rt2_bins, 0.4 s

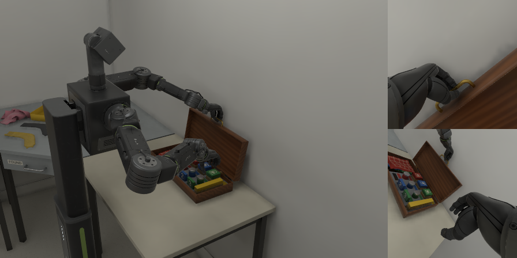R 372 -316 274, 19 9 -98, 89 41 21, 43, tips 12 12 104, 18 67 105, 3 68 105, -11 68 102, -24 69 92. L 689 33 285, 35 -1 -94, -94 3 -35, 3, tips 13 -32 103, 17 -47 105, 3 -48 105, -11 -48 103, -24 -46 92. Base. Camera -394 -1358 1048, 50 75 -42, 84 -55 2

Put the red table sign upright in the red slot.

0 128 128 128 128 128 128 117 128 128 128 128 128 128 128 128 128 128 128 128 128 128 128 128 127 128 128 128 128 255 128 128 128 128 128 128 128 128 128 128 128 128 128 128 128 128 128 128
